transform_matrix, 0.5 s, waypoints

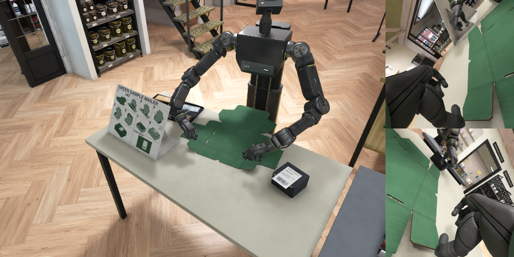R 604 -173 62, 24 22 -95, 31 91 29, 25, tips 15 14 90, 13 67 92, 5 36 63, -9 34 56, -18 33 50. L 613 165 63, 27 -18 -95, -44 85 -29, 25, tips 16 -14 90, 13 -66 91, 5 -37 62, -8 -34 56, -18 -33 50. Base. Camera 1547 427 1023, -67 -41 -62, -50 87 -5
right matrix: -0.922 0.306 0.238 0.604 0.358 0.908 0.219 -0.173 -0.149 0.287 -0.946 0.062; gripper: 0.025; thumb: 0.015 0.014 0.090; index: 0.013 0.067 0.092; middle: 0.005 0.036 0.063; ring: -0.009 0.034 0.056; little: -0.018 0.033 0.050
left matrix: -0.858 -0.437 0.269 0.613 -0.490 0.853 -0.180 0.165 -0.151 -0.287 -0.946 0.063; gripper: 0.025; thumb: 0.016 -0.014 0.090; index: 0.013 -0.066 0.091; middle: 0.005 -0.037 0.062; ring: -0.008 -0.034 0.056; little: -0.018 -0.033 0.050
base: 0.000 0.000 0.000

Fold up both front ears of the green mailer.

right matrix: -0.915 0.283 0.287 0.604 0.377 0.853 0.361 -0.194 -0.143 0.438 -0.887 0.014; gripper: 0.026; thumb: 0.013 0.012 0.091; index: 0.013 0.067 0.091; middle: 0.005 0.037 0.062; ring: -0.009 0.034 0.055; little: -0.017 0.033 0.050
left matrix: -0.845 -0.413 0.341 0.613 -0.515 0.799 -0.309 0.187 -0.145 -0.436 -0.888 0.015; gripper: 0.027; thumb: 0.013 -0.012 0.091
